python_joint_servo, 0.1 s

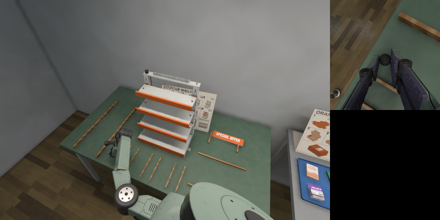R joints -101 94 97 70 114 85 -93, 421 680 814, -25 43 -86, 86 51 0, 20. Torso joints 617. Base. Camera 55 104 1796, 64 31 -70, 42 -91 -2
arm.servo_j([-1.758, 1.641, 1.697, 1.229, 1.990, 1.483, -1.615])
arm.gripper.move(0.020)
torso.move(0.617)
base.move(0.000, 0.000, 0.000)

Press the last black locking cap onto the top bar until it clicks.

arm.servo_j([-1.757, 1.645, 1.695, 1.227, 1.987, 1.486, -1.612])
arm.gripper.move(0.009)
